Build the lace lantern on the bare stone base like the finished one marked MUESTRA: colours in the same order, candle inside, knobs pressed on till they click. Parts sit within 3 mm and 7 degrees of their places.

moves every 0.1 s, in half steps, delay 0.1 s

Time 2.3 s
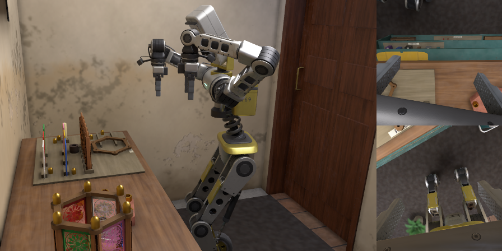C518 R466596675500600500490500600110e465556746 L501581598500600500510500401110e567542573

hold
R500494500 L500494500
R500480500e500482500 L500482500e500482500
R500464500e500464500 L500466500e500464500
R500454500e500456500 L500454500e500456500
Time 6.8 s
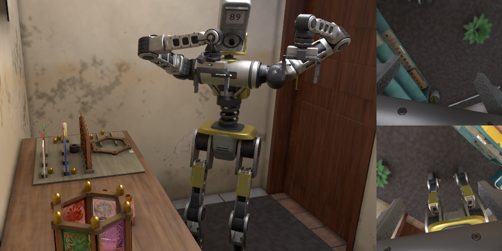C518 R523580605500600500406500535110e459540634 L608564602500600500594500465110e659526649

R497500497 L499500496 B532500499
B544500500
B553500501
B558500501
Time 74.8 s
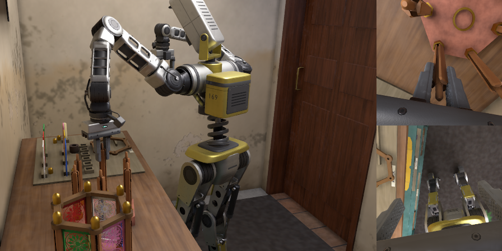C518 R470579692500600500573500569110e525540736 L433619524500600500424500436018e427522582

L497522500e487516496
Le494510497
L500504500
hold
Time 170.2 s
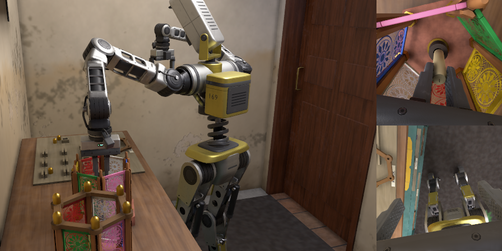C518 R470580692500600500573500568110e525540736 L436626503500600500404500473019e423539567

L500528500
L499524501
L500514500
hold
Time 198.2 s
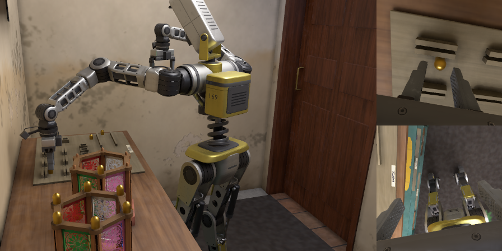C518 R470580692500600500573500568110e525540736 L370652580500600500473500596036e411564628

L500524500
L500512500
hold
hold
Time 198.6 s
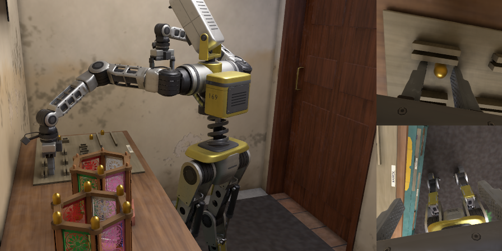C518 R470580692500600500573500568110e525540736 L370656580500600500473500596036e411566627

L500500500500500500464
hold
hold
hold
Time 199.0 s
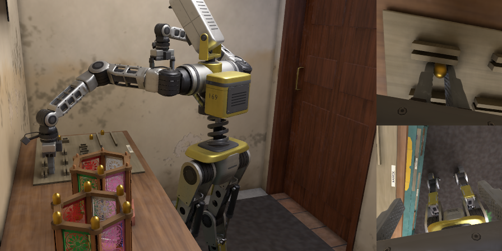C518 R470580692500600500573500568110e525540736 L370656580500600500473500596017e411566627

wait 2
L500484500
L501464496
L510442482
L523428464
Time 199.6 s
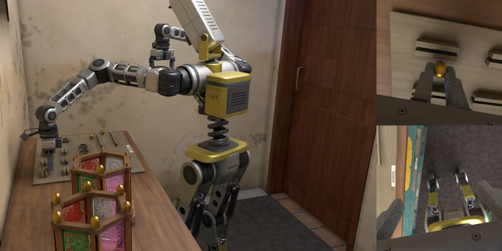C518 R470580692500600500573500568110e525540736 L371648578500600500473500596017e411561628

L534432443
L542444426
L547450419
L547452419
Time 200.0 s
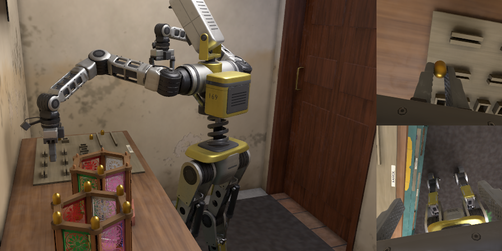C518 R470580692500600500573500569110e525540736 L379635563500600500473500596017e411552621

L547452419
L547452419
L547452419
L547452419
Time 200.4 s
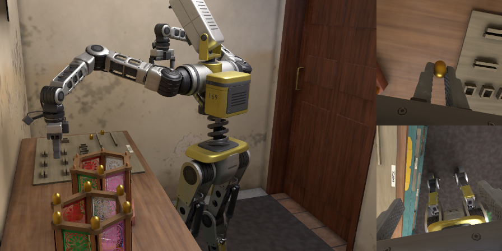C518 R470580692500600500573500568110e525540736 L390624545500600500473500596017e410547610

L545450420
L545452420
L547452419
L545452417
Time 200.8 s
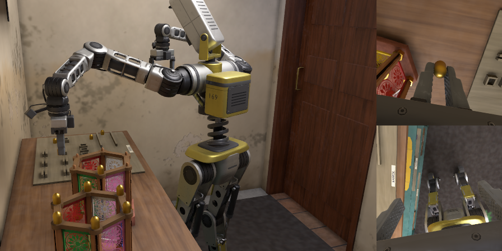C518 R470580692500600500573500568110e525540736 L401611524500600500473500596017e411544596

L545454417
L548460417
L550468413
L550476410
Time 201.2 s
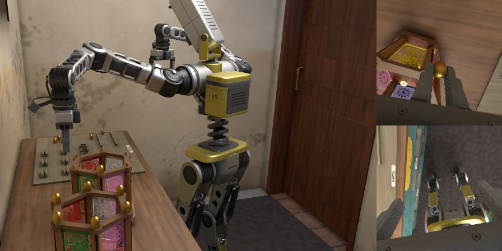C518 R470580692500600500573500568110e525540736 L411604508500600500473500596017e415544580

L550486413
L545494420
L531506445
L516516471
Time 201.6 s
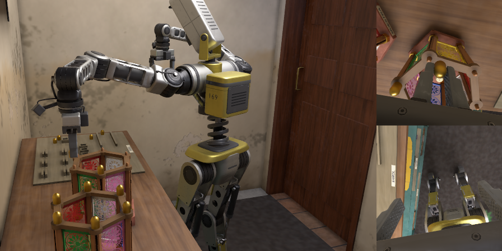C518 R470580692500600500573500568110e525540736 L420603492500600501473499596017e421550563

L506510489
hold
L500500500
hold
hold
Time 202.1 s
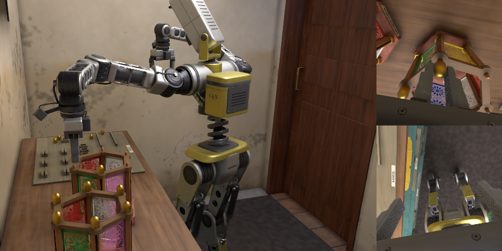C518 R470580692500600500573500568110e525540736 L421604490500600500473500596017e421551562

hold
L500508500
L500518500
L500522500
L500520500
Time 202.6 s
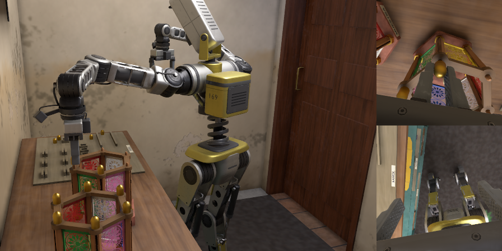C518 R470580692500600500573500569110e525540736 L421607490500600500473500596017e421551562

L500512500
hold
hold
L500502500500500500512
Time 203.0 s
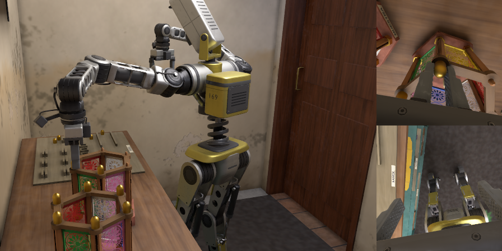C518 R470580692500600500573500568110e525540736 L421609490500600500473500596020e421552562

hold
hold
hold
L499492501
L496480499
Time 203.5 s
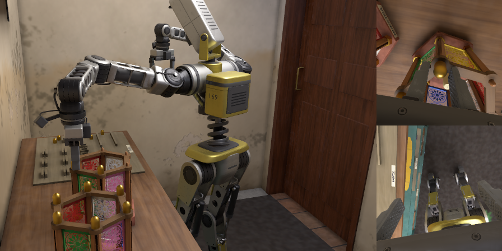C518 R470580692500600500573500568110e525540736 L421608490500600500473500596029e421551562

L496474499
L497476500
L496480499
L496486499
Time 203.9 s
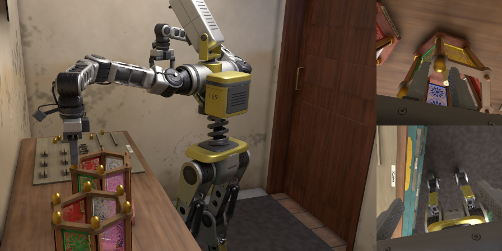C518 R470580692500600500573500568110e525540736 L420603490500600500473500596029e421551562

hold
L500498500
L500498500500500500471
hold
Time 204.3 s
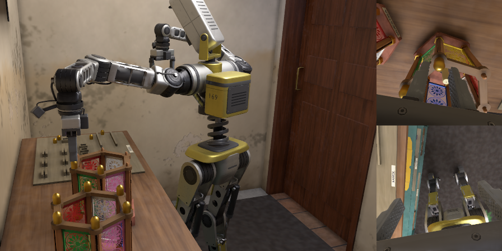C518 R470580692500600500573500568110e525540736 L420602490500600500473500596029e421551562

hold
hold
L500502500
L500508500
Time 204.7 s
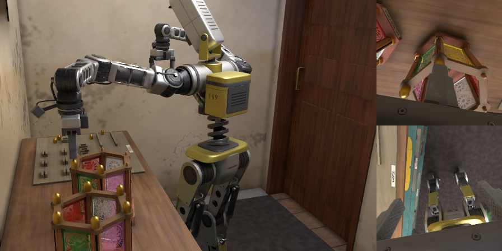C518 R470580692500600500573500568110e525540736 L420602490500600500473500596000e421551562

L500516500
L501524499
L501530499
L500540497
